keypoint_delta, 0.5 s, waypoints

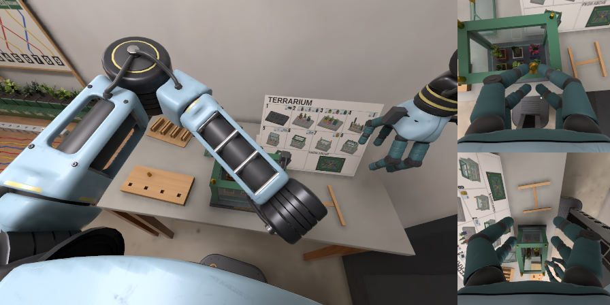R 350 314 234, 0 100 0, -15 0 -99, 60, tips 19 -38 131, 19 38 131, -19 38 131, -19 -38 131. L 112 419 196, 11 83 54, 97 2 -23, 10, tips 18 13 131, 19 -14 131, -19 -12 130, -19 11 130. Base. Head 15 53. Camera 634, 0 80 60, 100 0 0

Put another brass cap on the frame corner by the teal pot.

R499500500501499504500499496t500500500i500500500m500500500r500500500 L549544476500475531520477525t500498500i500503499m500501500r500498500 B499500500
